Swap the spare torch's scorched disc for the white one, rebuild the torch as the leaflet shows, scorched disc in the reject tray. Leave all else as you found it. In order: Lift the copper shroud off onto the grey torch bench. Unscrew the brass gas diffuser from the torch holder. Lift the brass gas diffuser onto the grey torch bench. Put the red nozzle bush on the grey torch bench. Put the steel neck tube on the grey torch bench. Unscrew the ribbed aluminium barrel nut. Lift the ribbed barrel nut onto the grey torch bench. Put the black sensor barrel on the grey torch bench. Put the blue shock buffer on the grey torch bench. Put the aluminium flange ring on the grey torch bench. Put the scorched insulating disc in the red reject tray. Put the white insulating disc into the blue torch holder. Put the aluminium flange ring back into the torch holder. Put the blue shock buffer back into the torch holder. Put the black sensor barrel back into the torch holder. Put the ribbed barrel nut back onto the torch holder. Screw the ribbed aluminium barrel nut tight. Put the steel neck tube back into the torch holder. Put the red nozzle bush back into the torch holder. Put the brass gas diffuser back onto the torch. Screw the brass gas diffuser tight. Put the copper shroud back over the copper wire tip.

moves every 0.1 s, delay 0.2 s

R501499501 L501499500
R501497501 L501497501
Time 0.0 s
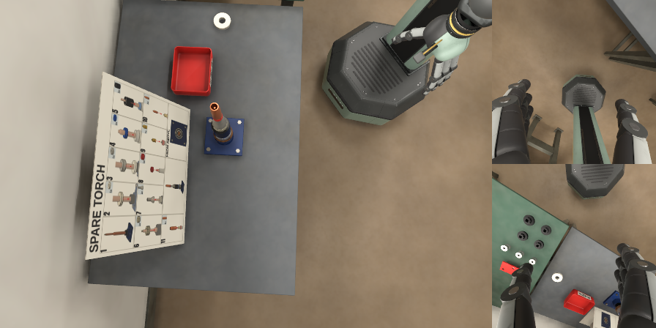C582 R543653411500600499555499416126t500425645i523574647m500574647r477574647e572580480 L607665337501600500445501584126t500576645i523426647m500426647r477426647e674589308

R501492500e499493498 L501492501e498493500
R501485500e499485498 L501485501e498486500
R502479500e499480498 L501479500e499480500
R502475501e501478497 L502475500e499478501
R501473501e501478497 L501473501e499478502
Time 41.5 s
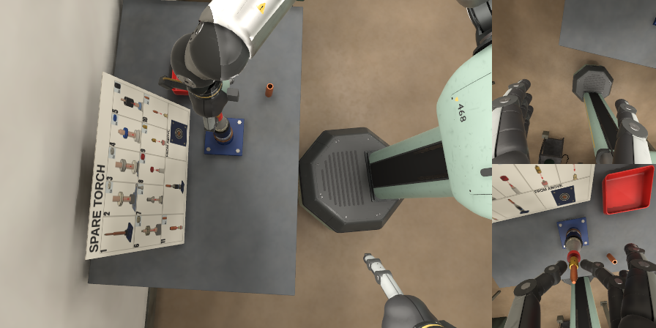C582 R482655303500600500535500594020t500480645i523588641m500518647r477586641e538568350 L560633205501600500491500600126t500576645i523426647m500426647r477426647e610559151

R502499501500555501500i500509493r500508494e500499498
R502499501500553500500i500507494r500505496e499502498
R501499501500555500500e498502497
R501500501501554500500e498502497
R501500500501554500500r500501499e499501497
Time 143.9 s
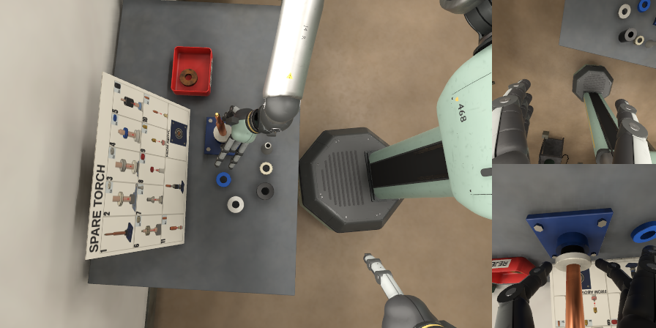C582 R484702302443582503494500400067t500456645i523601631m500541646r477599632e531596358 L560633205501600500491500600126t500576645i523426647m500426647r477426647e610559151

R521490496t500500499m500499500
R527487491t500504500i500499501m500494500r500503498
R520490480t500501500i500501500m500499500r500504496
R510496469m500499500e495499467
R503502459t500505500i500499501m500494500r500501499e494505455
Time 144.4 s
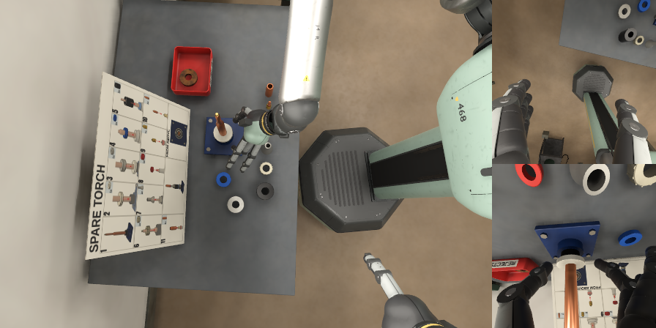C582 R494698298442582503494500400062t500458645i523602629m500538646r477600631e530594353 L560633205501600500491500600126t500576645i523426647m500426647r477426647e610559151

R499505454t500501500i500499500m500500501r500501499e496508454
R499508452t500502500m500497500
R500509453i500503497m500503500
R500510452i500502498
R499510455e506516457
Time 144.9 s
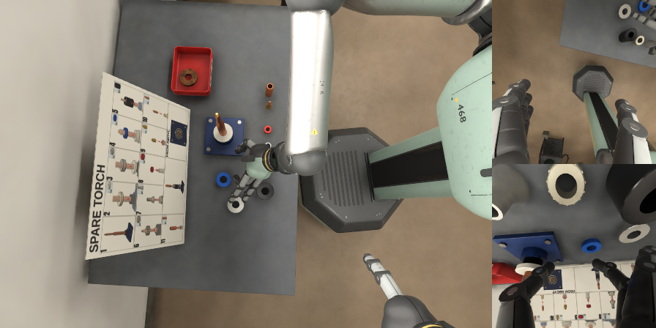C582 R494701272443582504494500400058t500460645i523599633m500536647r477602629e529599328 L560633205501600500491500600126t500576645i523426647m500426647r477426647e610559151

R499510457m500501500e509514461
R499508462e509514465
R500506474i500502498e507511475
R501503485i500505496e505506485
R501501495
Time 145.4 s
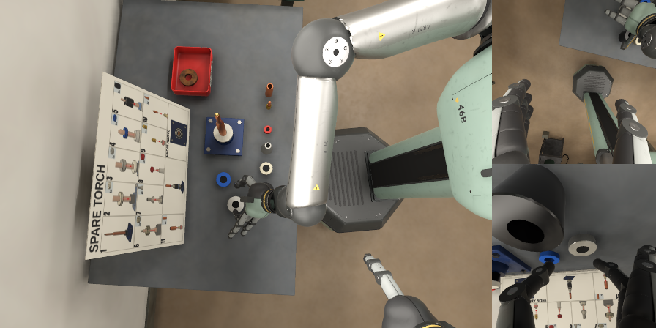C582 R494706250443582504494501400060t500460645i523597634m500538647r477602629e533606308 L560633205501600500491500600126t500576645i523426647m500426647r477426647e610559151

hold
R501499501
Ri500502498
hold
hold
R500499501i500503498
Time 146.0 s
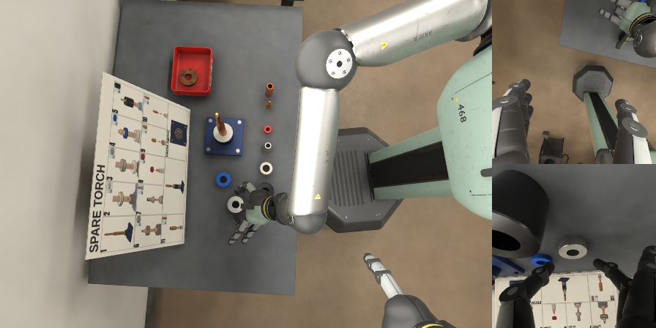C582 R494707249443582503494500400060t500460645i523601631m500538647r477602629e534607307 L560633205501600500491500600126t500576645i523426647m500426647r477426647e610559151

hold
R501500501i500502498
R501506501
R501512500t500502500m500498500
R501515500t500505500m500495500
R501514500t500508500m500491500
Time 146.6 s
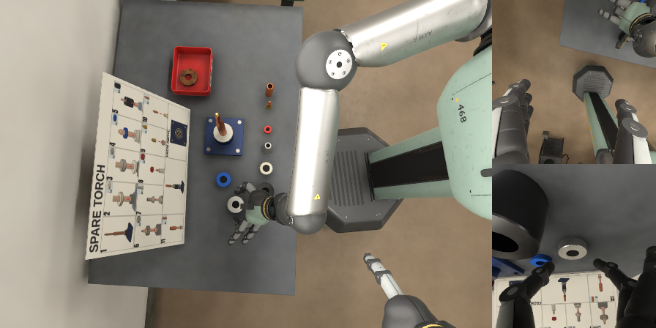C582 R493709249443582504494500400060t500460645i523603629m500538647r477602629e534609306 L560633205501600500491500600126t500576645i523426647m500426647r477426647e610559151

R501508501t500511500m500490500e500511501
Rt500503499i500499501m500496499r500499501
Rt500505499i500495504m500492498r500496503
Rt500507498i500494505m500487497r500494505
Ri500494505r500494505
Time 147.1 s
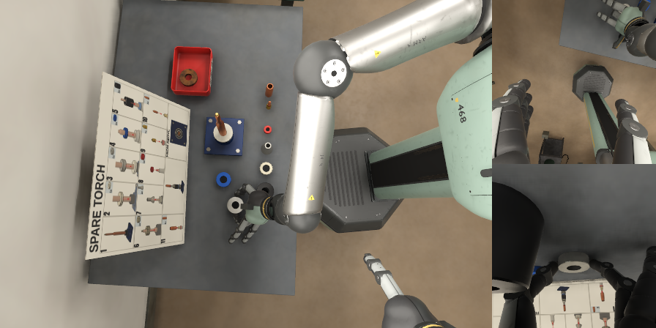C582 R493714249443582503494500400047t500467645i523603629m500531647r477602629e534613306 L560633205501600500491500600126t500576645i523426647m500426647r477426647e610559151

Rt500510498i500494505m500487497r500494505
Ri500494505r500494505
Ri500493505r500493505
Ri500493504r500493504
Ri500493504r500493504
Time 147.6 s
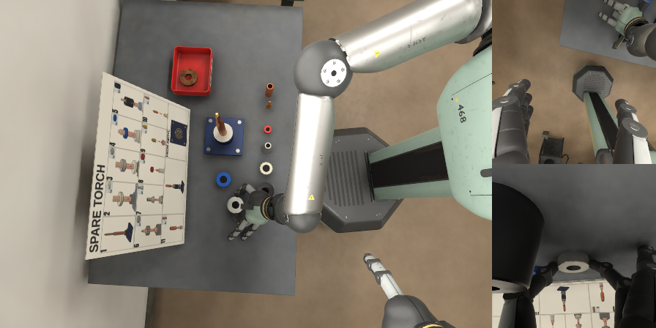C582 R493714249443582503494500400045t500467645i523594636m500530646r477593637e534613306 L560633205501600500491500600126t500576645i523426647m500426647r477426647e610559151

R501498501i500493504r500493504
R500492502i500493504r500493504
R500484505i500493504r500493504
R499471512i500493504
R498461520i500493503r500496502
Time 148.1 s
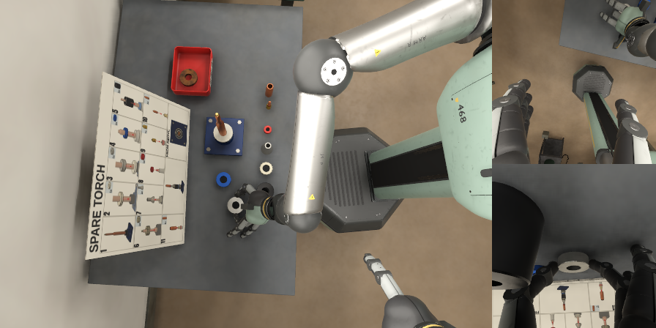C582 R493711249443582503494500400045t500467645i523586641m500530646r477583643e534611308 L560633205501600500491500600126t500576645i523426647m500426647r477426647e610559151

R496455527e493468530
R495452531e497457528
R495453531e501455527
R496453531e505454528
R496454531e509454527
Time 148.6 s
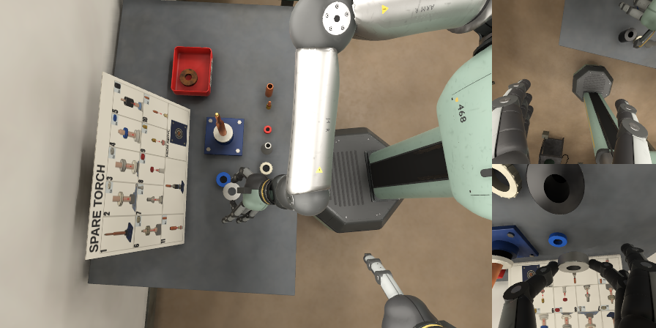C582 R491689261442582503495500400045t500467645i523578645m500530646r477578645e531590323 L560633205501600500491500600126t500576645i523426647m500426647r477426647e610559151

R495453531e511459531
R495454531
R495454533e515468534
R495457536e519466533
R495462540e519474537
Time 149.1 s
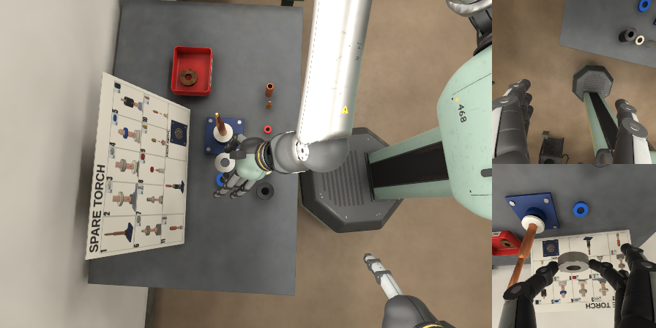C582 R488664278443582503495500400045t500467645i523578645m500530646r477578645e537569342 L560633205501600500491500600126t500576645i523426647m500426647r477426647e610559151

R494476543e514488541
R493489543e510499539
R495501532e505504526
R498507517
R500505506
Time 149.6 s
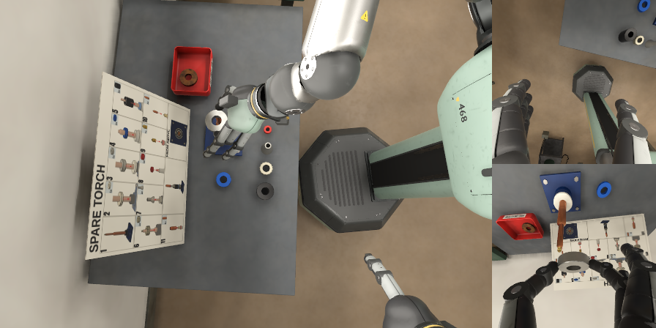C582 R485650300443582503494500400045t500467645i523578645m500530646r477578645e545562362 L560633205501600500491500600126t500576645i523426647m500426647r477426647e610559151

R501501501
hold
hold
hold
R501505501
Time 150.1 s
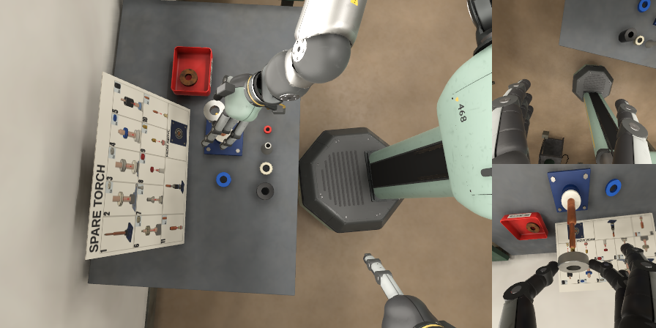C582 R484653302443582503495500400045t500467645i523578645m500530646r477578645e544563363 L560633205501600500491500600126t500576645i523426647m500426647r477426647e610559151

R502512502
R502522501
R501530501
R501535501
R501533501e490516493
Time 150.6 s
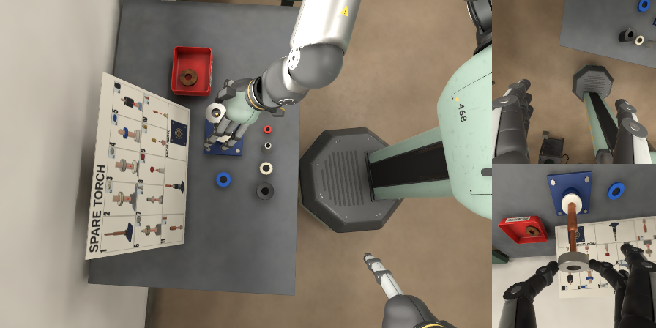C582 R484662302443582503494500400045t500467645i523578645m500530646r477578645e541568362 L560633205501600500491500600126t500576645i523426647m500426647r477426647e610559151

R502525501e493512494
R502516500
R502512500
R501512501
R501516501
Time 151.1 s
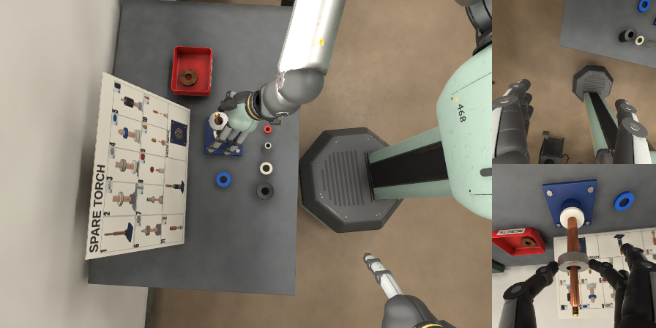C582 R484675302443582503494500400045t500467645i523578645m500530646r477578645e537575360 L560633205501600500491500600126t500576645i523426647m500426647r477426647e610559151

R501522501
R501531501
R501536500e490532500
R502534501e491533501
R501527501
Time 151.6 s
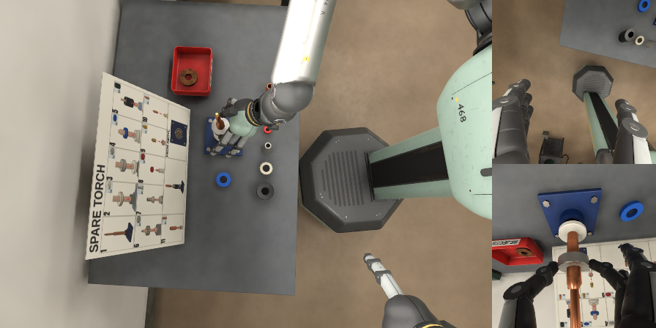C582 R484690302443582503494500400045t500467645i523578645m500530646r477578645e533586358 L560633205501600500491500600126t500576645i523426647m500426647r477426647e610559151

R502518501
R502510501t500507499m500490498
Rt500502500m500497500
Rt500499500m500501500
R501500500
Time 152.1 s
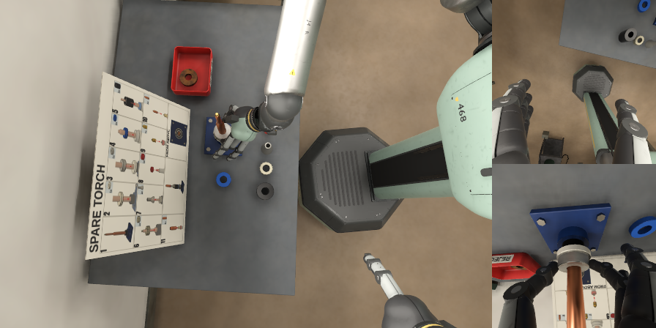C582 R484699303442582504494500400046t500467645i523578645m500530646r477578645e531593358 L560633205501600500491500600126t500576645i523426647m500426647r477426647e610559151

Rt500499500m500501500
Rt500499500m500501500
Rt500497500i500502499m500503500r500502499
Rt500493500i500509496m500506500r500509495
Rt500494500i500513493r500514492
Rt500497500i500517490r500515491
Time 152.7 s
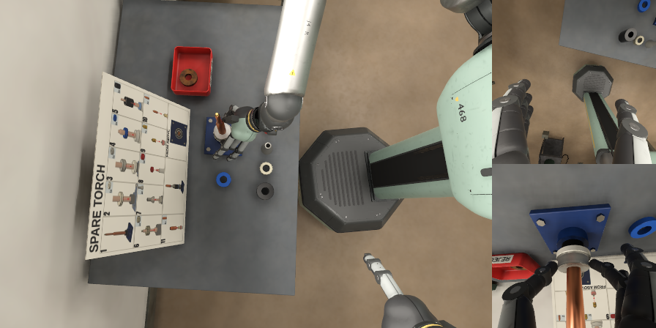C582 R484699302443582503494500400051t500464645i523579644m500533646r477579645e531593358 L560633205501600500491500600126t500576645i523426647m500426647r477426647e610559151

Ri500515490m500502500r500515490
R502498501i500512491r500511491
R507496501r500508494
R513493499t500502500i500504496m500498500
R519489493500500498500i500502499m500496500
